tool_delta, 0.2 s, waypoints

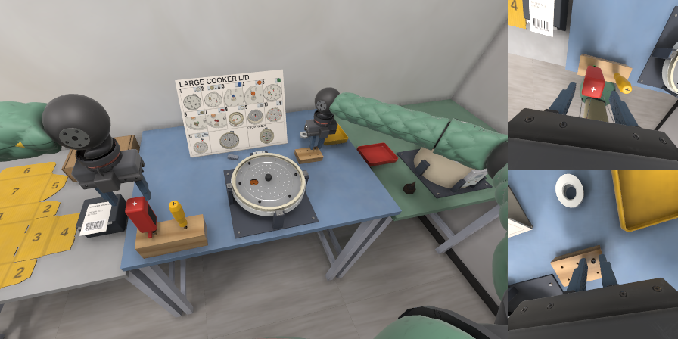R 253 645 710, 0 100 0, 99 0 15, 23. L -283 438 308, 0 100 0, 97 0 22, 62. Base. Head -10 48. Camera 688, 0 74 67, 100 0 0

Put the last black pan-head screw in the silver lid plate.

R500500502 L500500500 B500500500
